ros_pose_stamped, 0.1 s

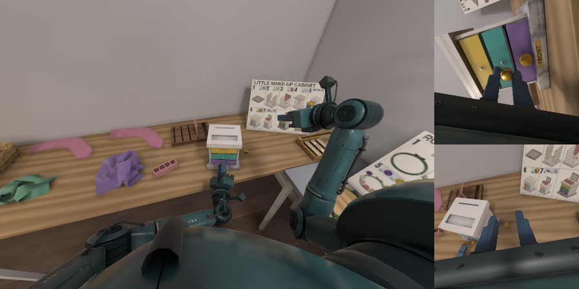R 464 -364 306, 84 7 -54, 8 -100 0, 29. L 483 -143 76, 96 -30 -2, 13 47 -87, 20. Base. Head -15 44. Camera 109 -21 588, 69 -19 -69, -26 -97 0
right_pose: {position: {x: 0.4637, y: -0.3640, z: 0.3058}, orientation: {x: -0.877, y: -0.034, z: -0.478, w: 0.021}}
right_gripper: {position: 0.0291}
left_pose: {position: {x: 0.4833, y: -0.1427, z: 0.0765}, orientation: {x: -0.265, y: 0.661, z: -0.442, w: 0.545}}
left_gripper: {position: 0.0199}
base: {forward: 0.0000, left: 0.0000, turn_left: 0.000}
head: {pan: -0.261, tilt: 0.768}

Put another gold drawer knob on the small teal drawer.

right_pose: {position: {x: 0.4638, y: -0.3641, z: 0.3056}, orientation: {x: -0.877, y: -0.034, z: -0.478, w: 0.021}}
left_pose: {position: {x: 0.4848, y: -0.1446, z: 0.0775}, orientation: {x: -0.265, y: 0.661, z: -0.442, w: 0.545}}
left_gripper: {position: 0.0000}
base: {forward: 0.0000, left: 0.0001, turn_left: 0.000}
head: {pan: -0.259, tilt: 0.768}
